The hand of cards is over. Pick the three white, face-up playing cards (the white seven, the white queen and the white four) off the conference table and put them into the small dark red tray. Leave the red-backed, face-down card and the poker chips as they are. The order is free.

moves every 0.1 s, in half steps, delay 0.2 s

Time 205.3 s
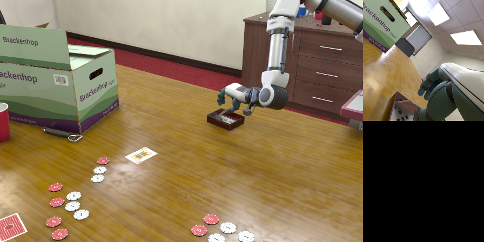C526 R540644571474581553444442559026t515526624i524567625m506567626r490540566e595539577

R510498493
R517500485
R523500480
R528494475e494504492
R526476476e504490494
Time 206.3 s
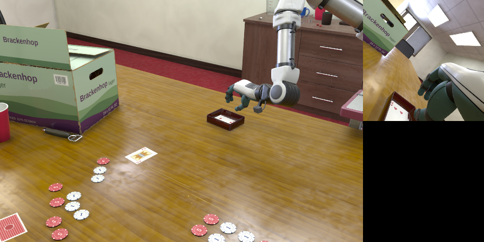C526 R545635562471580552442442557026t515526624i524567625m506567626r490540566e598532573

R420492446495466504500e492506493
R418496446495466504500e489512496
R419498448495466504500e488516497
R417500449496464506500e487522500
R417504449496464506500e483528502
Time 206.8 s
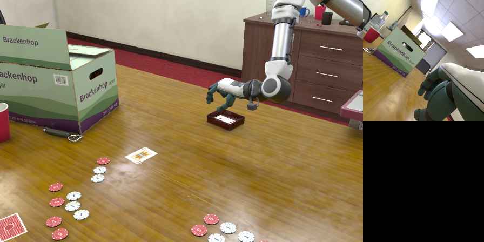C526 R524632547455581539430442541026t515526624i524567625m506567626r490540566e597532570

R418510451495466504500e479534503
R417514449495466504500e478540504
R417518449496464506500e475546503
R420520450496466506500e475552503
R418524451495466504500e473558504
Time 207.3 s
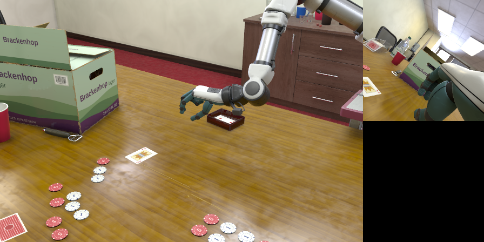C526 R501635533443580521423440519026t515526624i524567625m506567626r490540566e592541570

R418526451494466505500e472564502
R422526454494466505500e474568502
R431524458495470504500e476568501
R443518465497476504500e479560499
R462512476497484504500
